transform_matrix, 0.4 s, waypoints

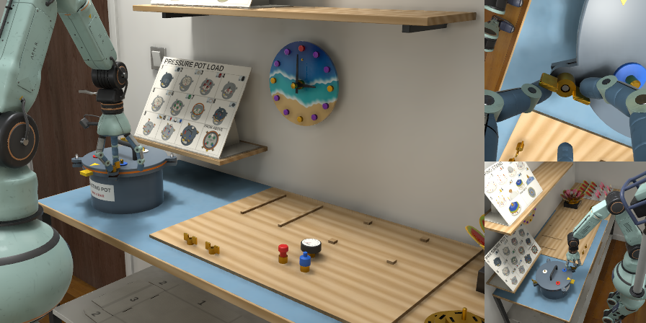R 374 138 164, 1 -1 -100, 100 -5 1, 62, tips 0 -23 146, 22 11 146, -60 35 146. Base. Camera -556 -1195 658, 70 65 -29, 68 -74 0
matrix: 0.052 0.999 0.008 0.374 0.999 -0.052 -0.009 0.138 -0.008 0.008 -1.000 0.164; gripper: 0.062; thumb: 0.000 -0.023 0.146; index: 0.022 0.011 0.146; middle: -0.060 0.035 0.146
base: 0.000 0.000 0.000

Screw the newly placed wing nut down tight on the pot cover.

matrix: 0.797 0.604 0.003 0.363 0.604 -0.797 -0.007 0.137 -0.002 0.007 -1.000 0.164; gripper: 0.057; index: 0.011 0.012 0.146
